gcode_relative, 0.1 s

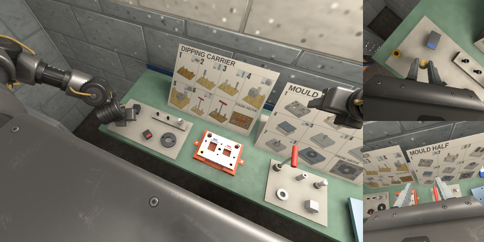R 510 -199 364, 57 3 -82, 6 -100 0, 60. L 402 427 66, 41 20 -89, 45 -89 0, 23. Base. Head 25 58. Camera 113 30 731, 48 22 -85, 42 -91 0

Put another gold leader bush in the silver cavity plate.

T2 G91 G1 X3.4 Y-11.7 Z10.9 A-0.1 B0.0 C-2.2 S10.5
